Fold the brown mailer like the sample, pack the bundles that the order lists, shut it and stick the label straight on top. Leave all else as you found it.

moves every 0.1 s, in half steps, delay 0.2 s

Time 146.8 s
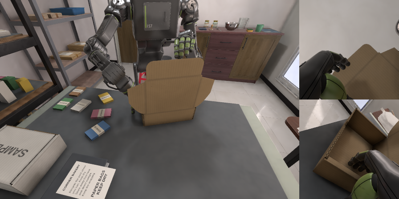C537 R494602364498600499599502513083t514498625i521595625m504596626r488596621l472596606e432550422 L525545373486559420521580556084t515502625i521403626m504404626r487403621l472404606e573583473

L504496415477494514500e484484470
L508504426480498507500e476490480
L506506453486500503500
R499502504m500499501
L503498499
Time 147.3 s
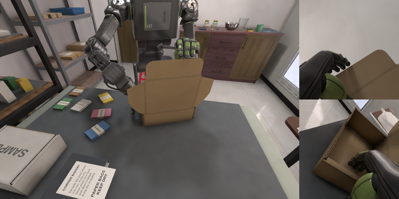C537 R494602364498600499599502513082t514498625i521595625m504595625r488596621l472596606e432550422 L524543355484543411508590543084t515502625i521403626m504404626r487403621l472404606e567580467

hold
hold
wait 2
L503496503
hold
hold
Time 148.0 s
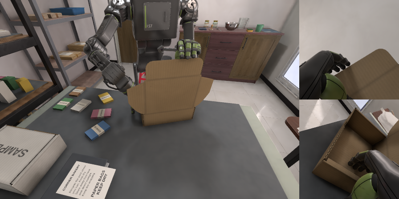C537 R493602364498600499599502513082t514498625i521595625m504595625r488596621l472596606e432550422 L524543354484543411508590542084t515502625i521403626m504404626r487403621l472404606e567580467

hold
R499508502 L504514501500496500500e493506508
R499512502m501500500 L507528505500492500500e487512516
R499512504 L500526526500492500500e498516527
Rm500501501 L495520550500494500500i500505501e506520539
L492524562i500508501e501526550
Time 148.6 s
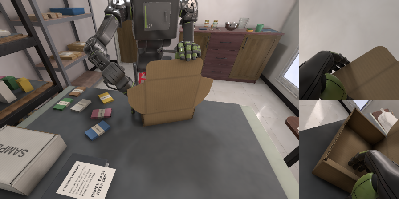C537 R494602364499600499599502513082t514498625i521595625m504595625r488596621l472596606e433550422 L525545355487542410506591542087t515502625i521398624m504403626r487403621l472404606e566582470

L492530563i499511502m500502500e496528559
L492542557i499513502
L495554543i499514503
L500570515i499516503e483518547
L505586487i498519503m499502499e489510528
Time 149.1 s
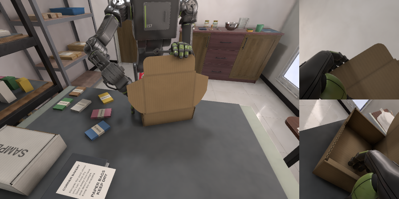C537 R493602364499600498599501512082t514498625i521595625m504595625r488596621l472596606e433550422 L522550371488540409505592539088t515502625i522395623m504403625r487403621l473401605e564588484

L509596473i498521503l499504502e491506516
L507580477m499504500e488502513
L507560483i499510501l500499500e491500505
L507542488i499505501m500505501e498498499
L506522491i500501501m500505501e504500495
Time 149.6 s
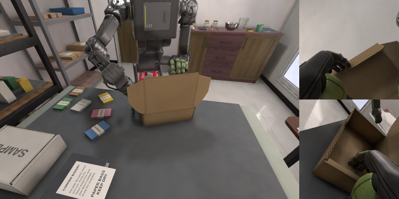C537 R494602364499600499599501513082t514498625i521595625m505595625r488596621l472596606e433551422 L523567369489541410505591541081t515502625i520412626m504401624r487402621l472404607e560590490

Rm499500502 L502510494i501491500
Li501490499m500506501
Rm499501502 Li501492499
Rt501503500i500497501m499498501r500497500l500498501 L502500501t500495500i500502499m500508500r500507500l500502501
R499508502i500497500m500498500 L501486509t500489500i500510500m500512500r500513500l500507503
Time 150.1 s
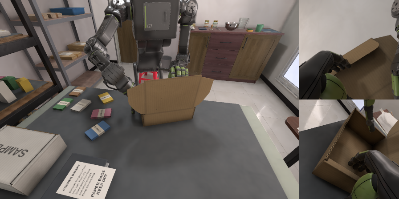C537 R494602364499600499599501513082t514498625i521595625m504595625r488596621l472596606e433551422 L523571368489542410505591541082t515502625i521406626m504403625r487403621l472403606e560590489

R499502502t500501500i500497500m500499500l500498501 L498470521i500510500m500512500r500513500l500508503
R499492502t500512501i499492501m500495500 L494456543509498499500t500490500i500511500m500512500r500513500l500511502e572492486
R499476504t501525500i499486501m500491500 L492448562519500497500t500491500i500510500m500511500r500511500l500513501e589486478
R501440503t501526499i499487500m500491500 L499456566527504496500t500491500i500505500m500505500r500505500l500511500e584480473
R500410504t500489499i500507499m500503500 L508468559535510494500t500493500i500505500m500503500r500504500l500504500e573474469
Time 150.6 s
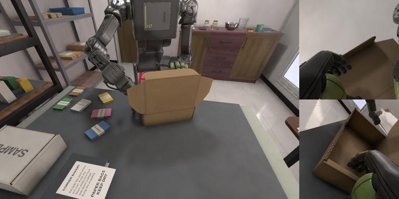C537 R493601364498600499599503513068t515507626i521588626m504592625r488593621l473594607e432550422 L522565374490546412505589546055t515490625i521419626m504420626r487419621l473415609e573589487

R493398508500498500500m500506500 L524476542535514493500t500495499i500506499m500503499r500502500l500502500e570468466
R481408514500494500500 L534484527532518491500i500503500m500501500
R454444529500486500500 L541486516530518490500t500490498i500506499m500503499
R428478544503480499500 L544486513532518491500t499500500i500499500m500499500
R414496554503478499500 L542488513531520493500
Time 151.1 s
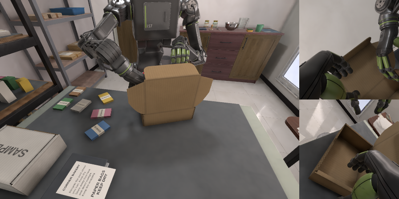C537 R490580366497600498599503516075t515502625i521592625m504592625r488593621l473594607e425542421 L528560386486570430518571568039t515480624i521427625m504426625r487425621l473423609e594579478

R413498556501476498500 L542488513531520493500t500505501m500499501
R414500554500476500500 L547490512531518497500
R414500554502476501500 L550492509532516502500
R412500553503474499500 L555496503533510509500
R414500554503476499500 L555498498532504517500
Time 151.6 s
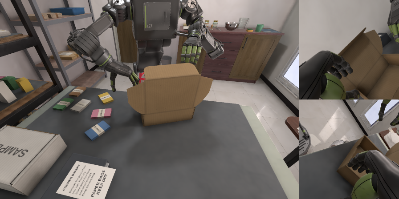C537 R467579380498600498593502536076t515501625i521592625m504592625r488593621l473594607e407542432 L540559390481588456535548581040t515481624i521426625m504426626r487425621l473423609e612563472

R414504554502476501500e447480546 L552504493527498524500
R417512551500476500500e452478543 L548506489521494528500
R434538540500482500500 L544510487518490531500
R457562526502488501500 L540510486516486530500
R480564513502494501500 L538512485516484530500
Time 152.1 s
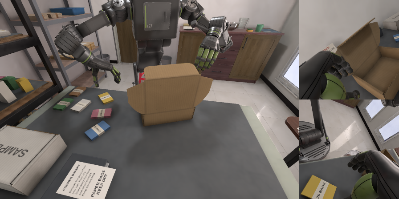C537 R445581393500600499583501556076t515501625i521592625m504592625r488593621l473594607e394538444 L553560389464591478527532591040t515481624i521426625m504426626r487425621l473423609e619559476

R494550504 L537510483516484530500
R499526502 L536508480516486530500
R501506503 L533506477516486530500
L528502473516486530500
L522498466516486530500
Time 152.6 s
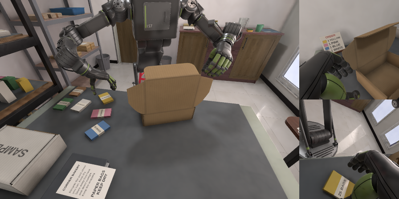C537 R440594396500600500581500559076t515501625i521592625m504592625r488593621l473594607e394541446 L562562384443581486507522597040t515481624i521426625m504426626r487425621l473423609e619561479

L516490455514484529500
L508484443514484529500
L502478432514486529500
L498474430515486528500
L497478443513488522500
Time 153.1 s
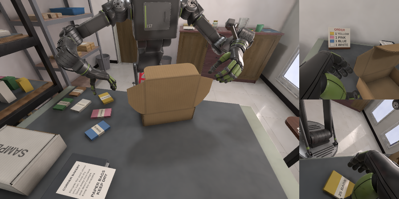C537 R441594396500600500581500559076t515501625i521592625m504592625r488593621l473594607e394541446 L565560371424564487489507599040t515481624i521426625m504426626r487425621l473423609e613560469

L498484462509492516500
L500490483503494508500
hold
L501498503
L501500503500500500500
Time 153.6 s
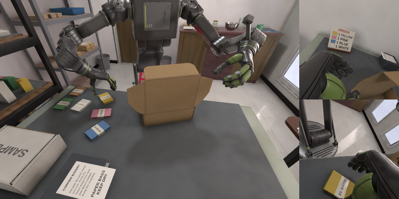C537 R440594396500600500581500559076t515501625i521592625m504592625r488593621l473594607e394541446 L564556359416553486481497598040t515481624i521426625m504426626r487425621l473423609e608558461

hold
R502502501t500503499i500496500m500496500r500496500l500497501
R500520500500502500500
R500540500t500503500
R500548500500502500500t500507500i500496500m500497500
